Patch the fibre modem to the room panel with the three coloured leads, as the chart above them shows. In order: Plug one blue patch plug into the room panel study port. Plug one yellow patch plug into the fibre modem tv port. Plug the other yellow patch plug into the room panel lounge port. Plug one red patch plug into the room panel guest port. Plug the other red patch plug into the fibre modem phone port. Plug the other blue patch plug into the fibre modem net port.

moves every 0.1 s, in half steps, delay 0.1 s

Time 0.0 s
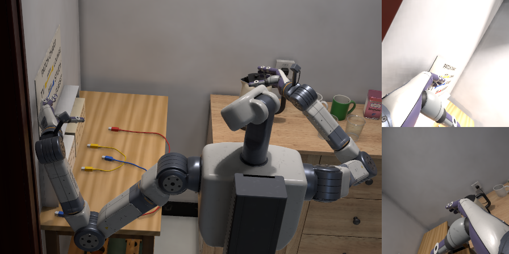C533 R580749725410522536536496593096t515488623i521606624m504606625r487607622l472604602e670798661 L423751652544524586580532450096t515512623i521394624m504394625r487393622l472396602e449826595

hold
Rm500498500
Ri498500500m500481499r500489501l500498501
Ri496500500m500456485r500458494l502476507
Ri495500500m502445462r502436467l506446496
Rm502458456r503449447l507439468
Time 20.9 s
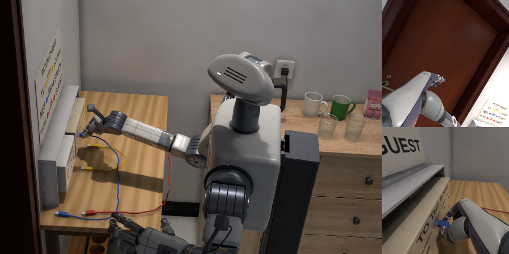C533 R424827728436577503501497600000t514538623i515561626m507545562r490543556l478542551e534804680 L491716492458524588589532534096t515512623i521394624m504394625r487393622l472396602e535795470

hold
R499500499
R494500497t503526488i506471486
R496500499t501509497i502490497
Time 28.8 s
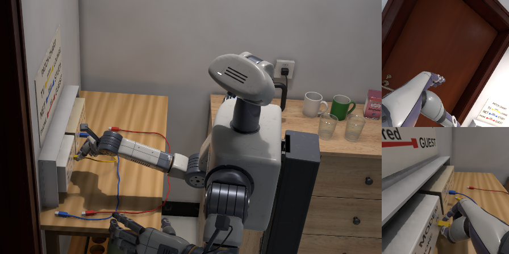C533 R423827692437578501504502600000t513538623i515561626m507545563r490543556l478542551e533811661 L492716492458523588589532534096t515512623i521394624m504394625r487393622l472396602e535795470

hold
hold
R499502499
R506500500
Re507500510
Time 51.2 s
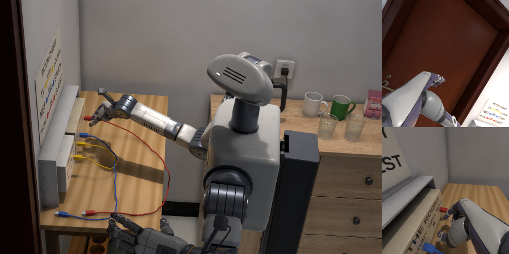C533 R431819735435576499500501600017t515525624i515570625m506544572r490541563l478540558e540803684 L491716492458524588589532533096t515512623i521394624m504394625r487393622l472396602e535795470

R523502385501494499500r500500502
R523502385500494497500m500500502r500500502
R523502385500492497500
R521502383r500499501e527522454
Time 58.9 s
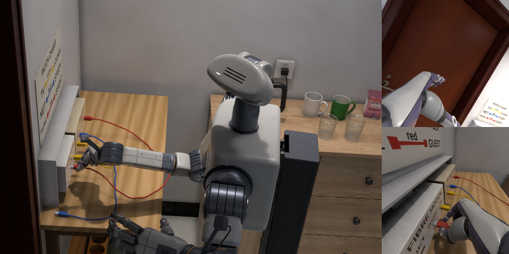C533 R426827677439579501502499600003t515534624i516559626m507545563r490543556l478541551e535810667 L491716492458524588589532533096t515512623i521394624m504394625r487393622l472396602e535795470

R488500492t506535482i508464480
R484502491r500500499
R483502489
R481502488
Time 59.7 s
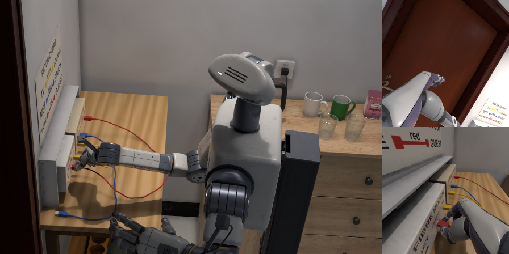C533 R424827677439579502503499600000t514537623i515560626m507545563r490543556l478541551e531810665 L492716492458524588589532533096t515512623i521394624m504394625r487393622l472396602e535795470

R484500494t506532484i508461479m500500499
R490502496
R494502497
hold
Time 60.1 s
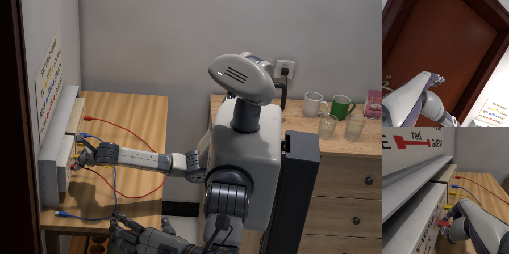C533 R423827677439579502502499600000t513538623i515561626m507545563r490543556l478541551e532810665 L492716492458524588589532533096t515512623i521394624m504394625r487393622l472396602e535795470

hold
hold
R499500499
R506500500
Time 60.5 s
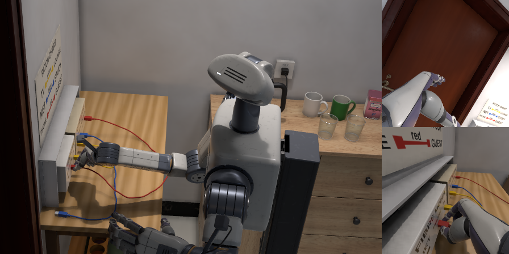C533 R424827677439579502502499600000t513538623i515561626m507545562r490543556l478541551e532810666 L492716492458524588589532533096t515512623i521394624m504394625r487393622l472396602e535795470

hold
Rt505530485i507465481
R499500499t504527488i506468484
R496500499t502518493i504478491
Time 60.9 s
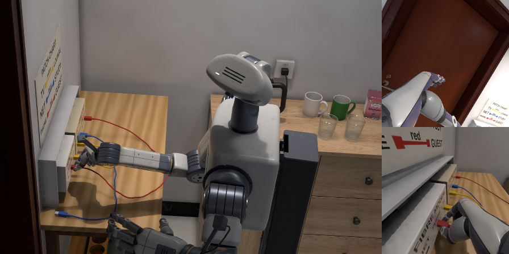C533 R424827677438579501502499600001t514537623i516560626m507545562r490543556l478541551e533810666 L491716492458524588589532533096t515512623i521394624m504394625r487393622l472396602e535795470

Rt501506498i501492498
R499500499t500499500i499501500
Rt499497500i498503500
R501496499t500496500i499505500
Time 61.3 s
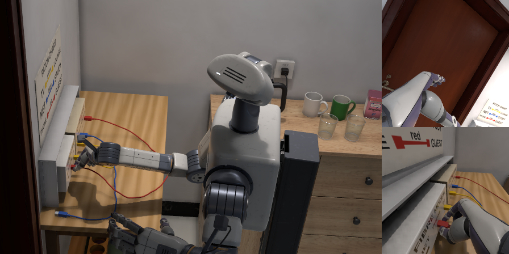C533 R424827677438579501501500600004t514535623i516563626m507545562r490543556l478541551e533810666 L491716492458524588589532533096t515512623i521394624m504394625r487393622l472396602e535795470

R511478497t501489500i499509499m500499505r500500503l500500503e503498508
R524460489t501491501m500499504r500499504l500499503e506498508
R535462462500504500500i500504499m500499508r500498507l501498506e510506490
R540478433499506501500i500500499m500500506r500499504e511514467
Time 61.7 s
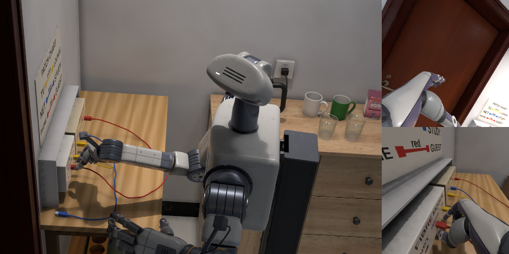C533 R427822675438579501502499600016t515526624i515571626m507544566r490542559l478541554e533810667 L491716492458524588589532533096t515512623i521394624m504394625r487393622l472396602e535795470

R528508411499508501500i500498500m500500506r500501503l500500503e504518446
R508530403500508500500m500500502r500500502l500500502e488510451
R489548403500510500500m500500502r500500502l500500502e471502457
R480556407500510500500e466500449
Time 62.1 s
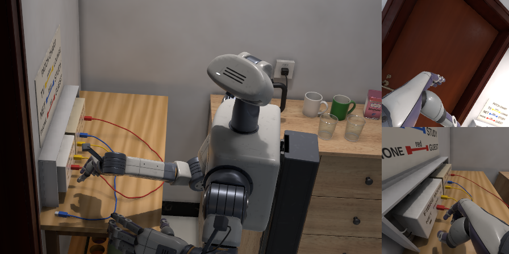C533 R430825655438578505508500600017t515525624i515570626m507544573r490541564l478539558e532812657 L491716491458524588589532533096t515512623i521394624m504394625r487393622l472396602e535795470

R475560409499508501500m500500502r500499501e468502435
R477556410499508501500r500499501e470500429
R482544426500506500500
R487530447500504500500
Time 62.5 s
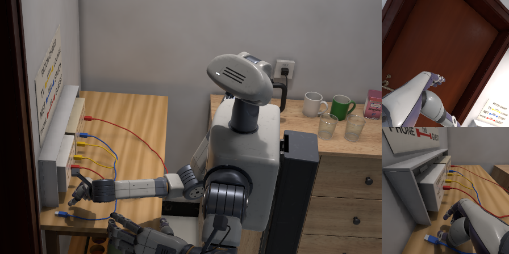C533 R426836638438578509514500599017t515525624i515569626m507543574r490540565l478539559e526812644 L491716492458524588589532533096t515512623i521394624m504394625r487393622l472396602e535795470

R492518473
hold
hold
hold
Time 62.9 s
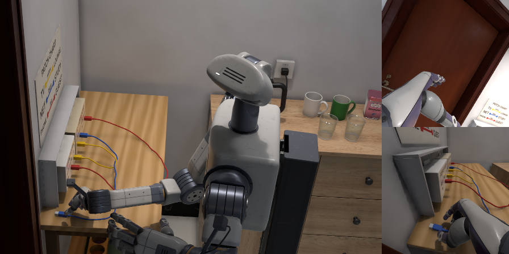C533 R425839635438578509515500599017t515525624i515569626m507543574r490540565l478539559e525812641 L491716492458524588589532533096t515512623i521394624m504394625r487393622l472396602e535795470

hold
R489516503500498500500t500503500i500497500
R479532505500496500500t501508498i501492498m500500498r500500499l501500499
R476536505t500503499i500496499m499500500r500500501l501500500
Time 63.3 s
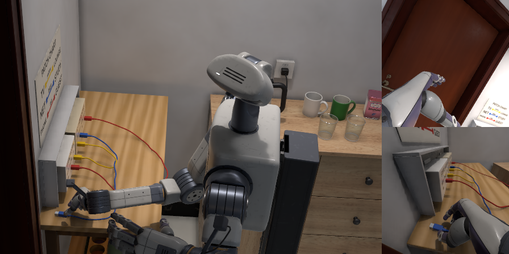C533 R423842635438578508513500599012t515527624i515566625m507543574r490540565l478539559e524812641 L491716492458524588589532533096t515512623i521394624m504394625r487393622l472396602e535795470

R482530502500498500500t501507498i501493498m500500498r500500498l501500499
R489520500t500500501i500499501m500500501r500500501l500500501
R497510500m500500501
Rt499500501i499500501
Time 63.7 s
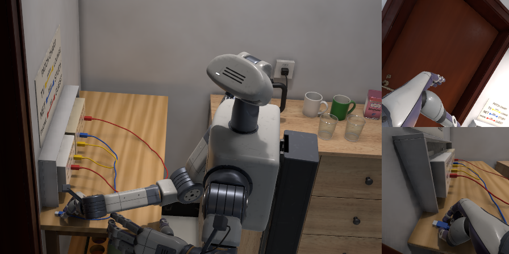C533 R420846636438578508512500599006t515531623i516562625m507543573r490540565l479539559e522811640 L491716492458524588589532533096t515512623i521394624m504394625r487393622l472396602e535795470

Rt500503501i500497501
Rt500504500i500496500
Rt500504500i500495500
Rt500501499i500497499
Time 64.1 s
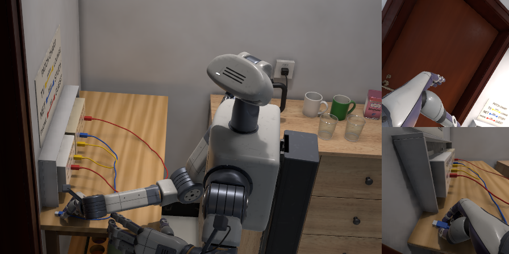C533 R420846636438578508512500599004t515533624i516560626m506543574r490540566l478539560e522811640 L491716492458524588589532533096t515512623i521394624m504394625r487393622l472396602e535795470

R503500500t500507498i501492497m500500499r500500499l500500499
R518496501t501514496i502486495m500500497r500500497l501500497
R535490500t502518494i503483494
R548488501i503484494m500500497r500500497e537512518
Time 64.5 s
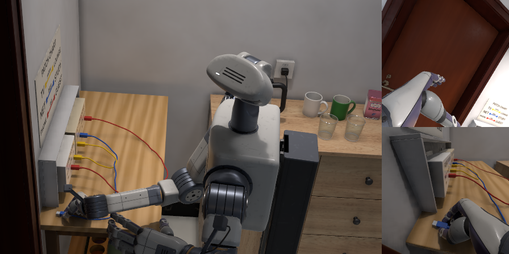C533 R423845636438578508512500599002t515534624i516558625m506544572r490540564l479539557e525812641 L491716492459524588589532533096t515512623i521394624m504394625r487393622l472396602e535795470

R550486502m500500497r500500497l501500498
R542480520500498500500m500500497l501500498
R530470539500496500500m500500497r500500497l500500498
R521460560500494500500m500500497r500500497l500500498
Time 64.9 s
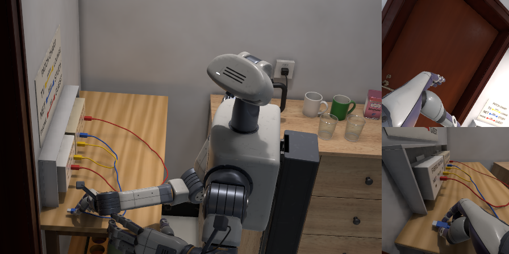C533 R432841639438578507511500599002t515534624i516558625m506544569r490540561l479539555e533814647 L491716492458524588589532533096t515512623i521394624m504394625r487393622l472396602e535795470

R514454576501494501500
R512452582501492501500m500500497r500501497l500501498e521494569
R510452580500492500500e517490570
R505456571501494499500m500500497l500501498e511488559
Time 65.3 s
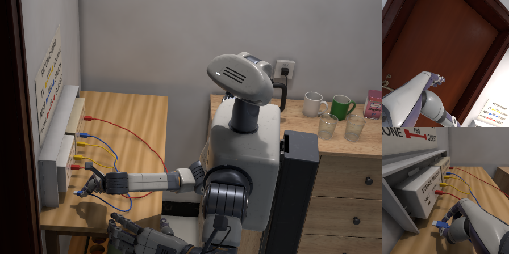C533 R435832654437578504506500600002t515534624i516558625m506544565r490541558l478540553e538813659 L491716492458524588589532533096t515512623i521394624m504394625r487393622l472396602e535795470

R498464558501494499500
R487478534m500501498r500501499l500501499
R479490514
R482498502
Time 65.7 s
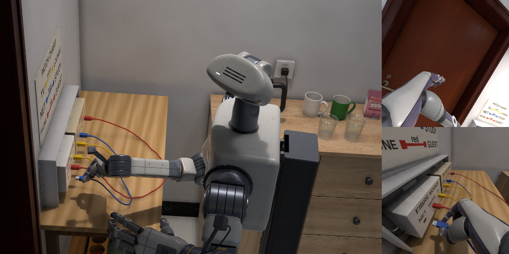C533 R433827662438578502503499600002t515534624i516558625m507545563r490542556l478541551e537811665 L491716492458524588589532533096t515512623i521394624m504394625r487393622l472396602e535795470

Rr499502499
hold
hold
hold
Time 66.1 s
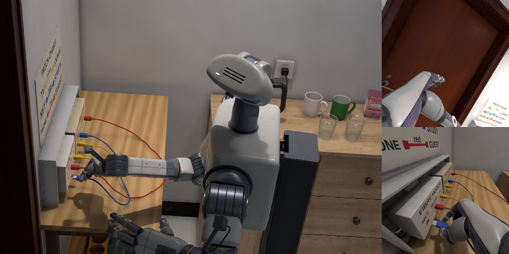C533 R432826663438578503503499600002t515534624i516558625m507545563r490543556l478542551e536811665 L491716492458524588589532533096t515512623i521394624m504394625r487393622l472396602e535795470

hold
hold
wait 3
R493502499
R486502501
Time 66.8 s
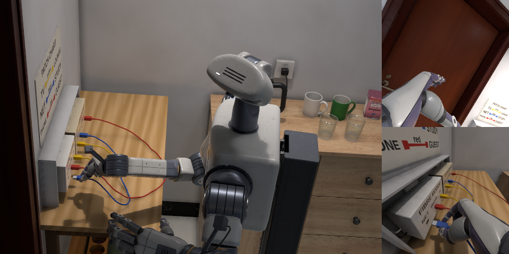C533 R432827662438578503503499600002t515534624i516558625m507545563r489543556l478542551e536811665 L491716492458524588589532533096t515512623i521394624m504394625r487393622l472396602e535795470

R483500501
R486500501t503516495
R487500499
R490500499
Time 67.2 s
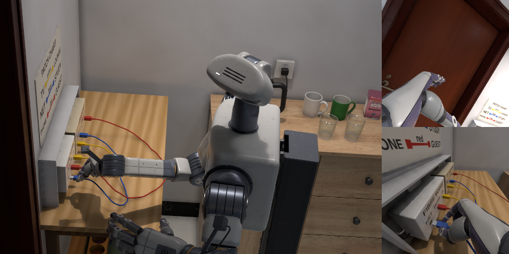C533 R429827663438578503503499600003t516534624i516558625m507545563r489543556l478542551e533811664 L491716492458524588589532533096t515512623i521394624m504394625r487393622l472396602e535795470

R492500500
R492500500
R490500499
R490500499
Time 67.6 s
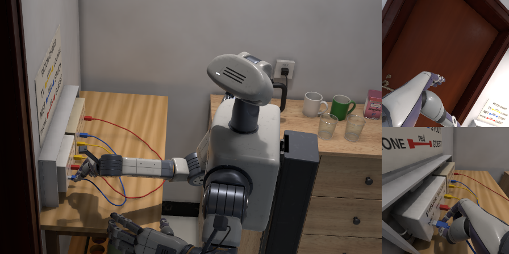C533 R427827662438578503503499600003t516534624i516558625m507545563r489543556l478542551e532811663 L491716492458524588589532533096t515512623i521394624m504394625r487393622l472396602e535795470

R493500499
hold
hold
R491500497t504526489i504476489m500500501r500500501
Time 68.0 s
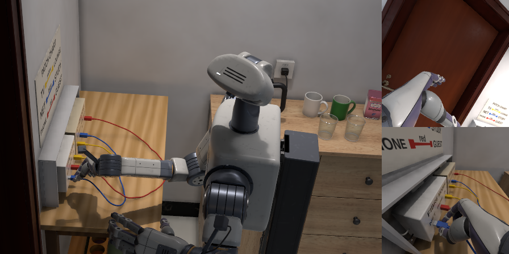C533 R427827662438578503503499600003t515534624i516558625m507545563r489543556l478542551e532811663 L491716492458524588589532533096t515512623i521394624m504394625r487393622l472396602e535795470

R488500495t506535483i507467482
R486502492t506535482
R486502492t506535482i507466481m500500499r500500499
R483502489
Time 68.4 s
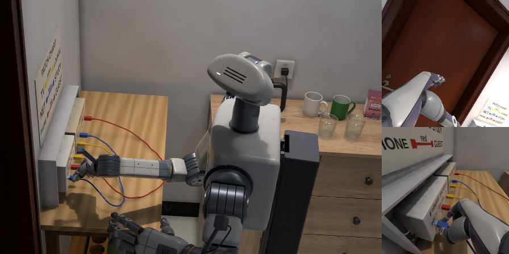C533 R425827662438578503504499600001t515536623i516559625m507545563r490543556l478542551e530810662 L492716492458524588589532533096t515512623i521394624m504394625r487393622l472396602e535795470

R478502491t506534483
R474502490
R473502491
R476502491t505533483i508464480
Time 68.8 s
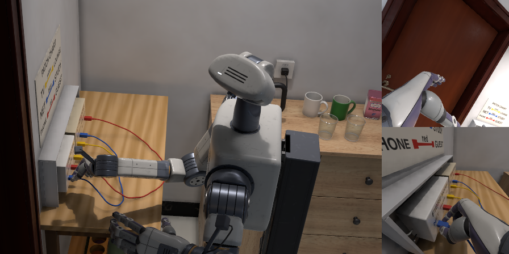C533 R424827662438578504505499600000t514537623i516560626m507545562r490543556l478542551e528810661 L492716492458524588589532533096t515512623i521394624m504394625r487393622l472396602e535795470

R480504492
R486504495e496496507
R491504497
R493504499
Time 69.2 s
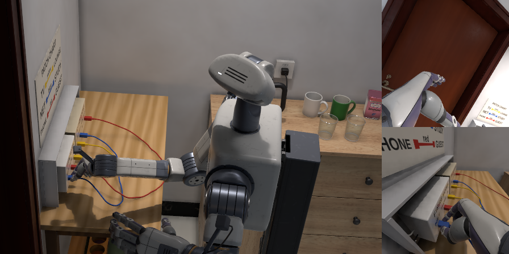C533 R423827662438578503504499600000t512538623i515561626m507545562r490543556l478542551e528810662 L492716492458523588589532533096t515512623i521394624m504394625r487393622l472396602e535795470

hold
hold
R499502499
R504502498
R506500500
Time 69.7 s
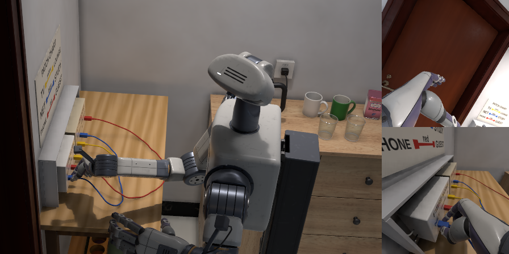C533 R424827662438578503504499600000t513537623i515560626m507545562r490543556l478542551e529810662 L492716492458524588589532534096t515512623i521394624m504394625r487393622l472396602e535795470

R503500500
R499500499
R496500499t503525489i505471487
Rt501509497i502490497
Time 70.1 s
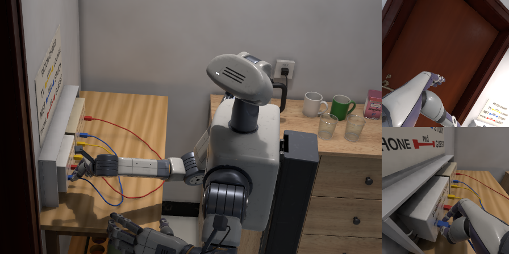C533 R424827662438578503503499600000t514537623i515560626m507545562r490543556l478542551e529810662 L491716492458524588589532533096t515512623i521394624m504394625r487393622l472396602e535795470

Rt500499500i499501500
R499500499t501497500i499503500
R500498500t501500500i499500500
R508482500t501498500i500501500
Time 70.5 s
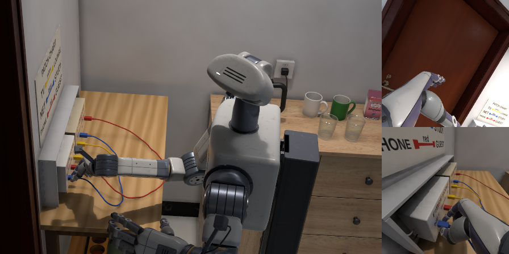C533 R424826662438578503503499600004t514535623i515564626m507545562r490543556l478542551e529810662 L491716492458524588589532533096t515512623i521394624m504394625r487393622l472396602e535795470

R517462499t500493500i500505499m500500502r500499501l500499501
R531446499t500480501i500519499r500499502l500500503
R542440498t501472501i500526499m500500505r500498506l500499503e513500515
R558440496t501477501i500520500m500500506r500499504l501499506e523502519
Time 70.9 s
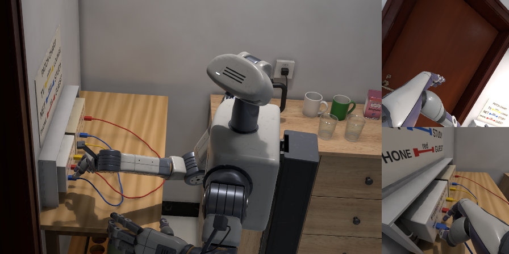C533 R428819661437578502503499600022t514523624i515575626m507545564r490542558l478541553e531810664 L491716492458524588589532533096t515512623i521394624m504394625r487393622l472396602e535795470

R572442493m500500506r500499507e530504517
R580444493i500502500m500500506e535506516
R578448493m500499505r500499503l500500502e535510497
R561458493r500500502e532514478
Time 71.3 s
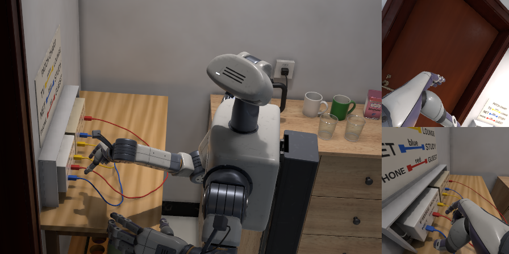C533 R442807660437578502503499600047t515505625i515589625m507544572r490541565l478540558e537811666 L491716492458524588589532533096t515512623i521394624m504394625r487393622l472396602e535795470

R542472496e527516465
R521486498l501499501e515512475
R508496500
hold
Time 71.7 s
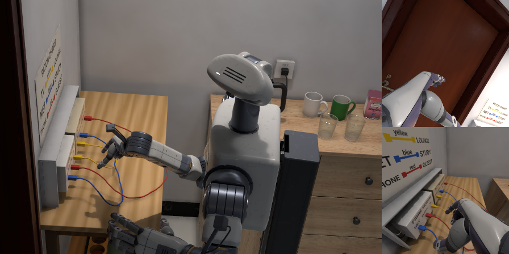C533 R450802659437578502503500600047t515504625i515589625m507543574r490540566l479539559e541813661 L491716492458524588589532533096t515512623i521394624m504394625r487393622l472396602e535795470

hold
R500500500
hold
hold
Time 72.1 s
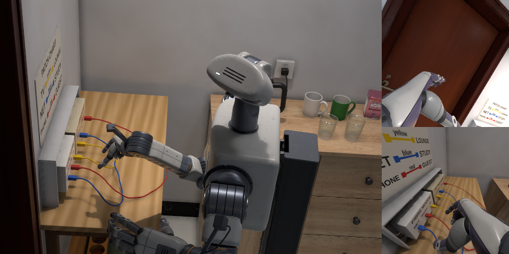C533 R450802659438578502503499600047t515505625i515589625m507543574r490540566l479539560e541813661 L491716492458524588589532533096t515512623i521394624m504394625r487393622l472396602e535795470

hold
hold
hold
hold
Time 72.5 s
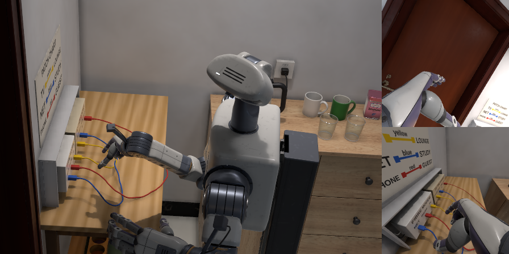C533 R450802659438578503503499600047t515505625i515589625m507543574r490540566l479539560e540813661 L491716492458524588589532533096t515512623i521394624m504394625r487393622l472396602e535795470

hold
hold
hold
hold
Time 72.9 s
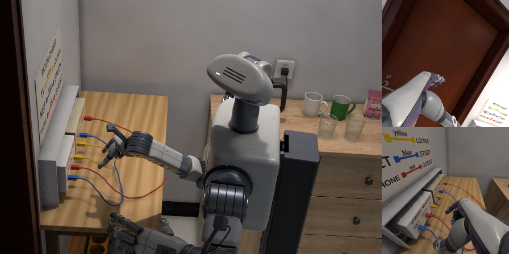C533 R450802659438578503503499600047t515505625i515589625m507543574r490540566l479539560e540813661 L491716492458524588589532533096t515512623i521394624m504394625r487393622l472396602e535795470

done
